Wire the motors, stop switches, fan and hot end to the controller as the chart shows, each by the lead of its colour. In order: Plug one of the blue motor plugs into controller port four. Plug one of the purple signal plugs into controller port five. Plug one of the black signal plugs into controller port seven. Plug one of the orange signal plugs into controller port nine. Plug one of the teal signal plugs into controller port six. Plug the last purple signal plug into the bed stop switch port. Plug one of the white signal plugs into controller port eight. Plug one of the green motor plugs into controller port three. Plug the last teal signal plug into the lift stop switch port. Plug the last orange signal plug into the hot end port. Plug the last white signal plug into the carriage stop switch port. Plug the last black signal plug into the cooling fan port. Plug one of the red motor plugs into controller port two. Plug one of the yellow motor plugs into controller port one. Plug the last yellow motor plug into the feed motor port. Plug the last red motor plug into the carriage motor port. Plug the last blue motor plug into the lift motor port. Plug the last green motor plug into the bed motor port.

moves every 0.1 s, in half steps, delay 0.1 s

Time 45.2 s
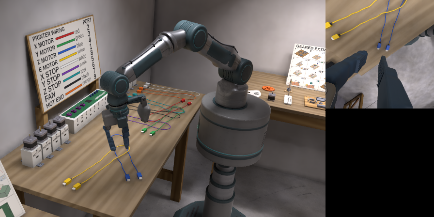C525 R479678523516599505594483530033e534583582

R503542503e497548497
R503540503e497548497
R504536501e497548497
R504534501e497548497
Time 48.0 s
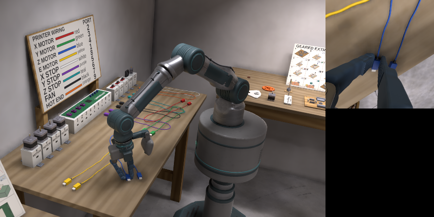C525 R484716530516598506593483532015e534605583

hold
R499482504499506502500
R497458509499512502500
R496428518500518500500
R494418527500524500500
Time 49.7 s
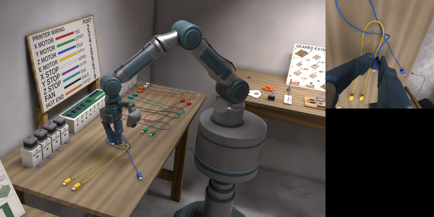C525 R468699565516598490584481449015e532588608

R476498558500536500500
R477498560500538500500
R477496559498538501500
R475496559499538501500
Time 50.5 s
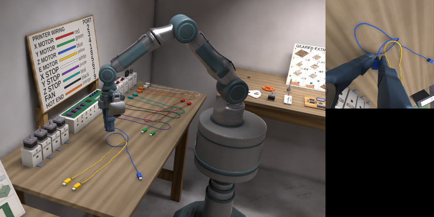C525 R456699590508598482543480412015e529585623

R476496559500538500500
R474496559499538502500
R475496559499538502500
R475498560500538502500
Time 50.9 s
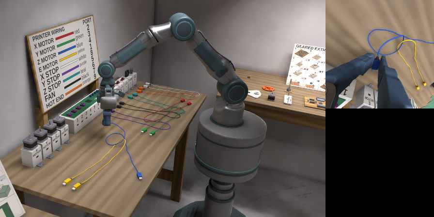C525 R450699603503598480516480403015e528584629

R476496561500538500500
R476498561500536500500
R475500560500536502500
R473504560500536502500
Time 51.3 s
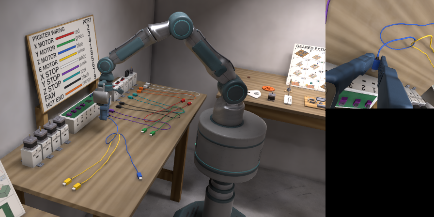C525 R444699616498598480488479403015e527585636

R471516559500532500500
R469532554500524500500
R474538539501514502500
R482536523
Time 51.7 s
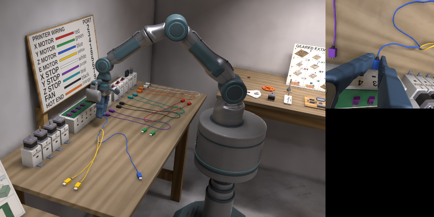C525 R437704628494598480468479408015e523588641

R493520511
hold
hold
R502496499
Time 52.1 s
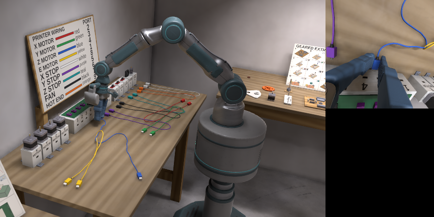C525 R435708630492598481467479408015e520592643

hold
hold
R506500517497500499500
R505502532
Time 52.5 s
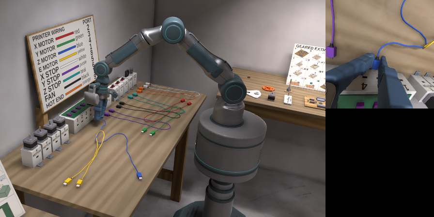C525 R435708630493598481467479408015e520592642

R490500531497500499500
R477498519
R476496511502500499500
R484496508506500500500
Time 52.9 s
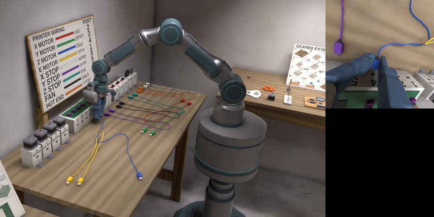C525 R432709635494598479467478408015e518595646

R491496505508500499500
R495496504506500500500
R494496502493500505500
R491496503484498508500
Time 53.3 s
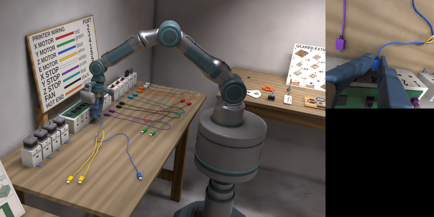C525 R431709636495598483467482407015e516597645

R487496507491498505500
R481498511504500501500
R474498511
R469498513
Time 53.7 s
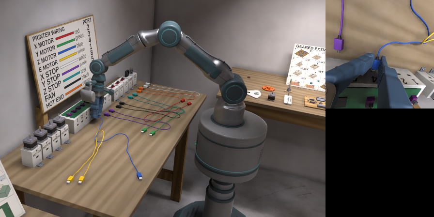C525 R431709636496598479467479408015e516598646

R469500513
hold
hold
R486500507505498509500
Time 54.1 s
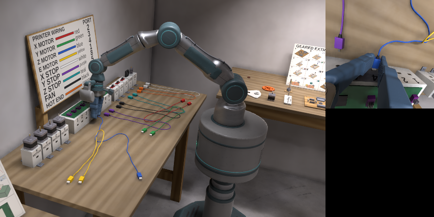C525 R430709636496598479466479408014e515599646

R498498505510498509500
R511496500510498509500
R520492497509498507500
R520490495
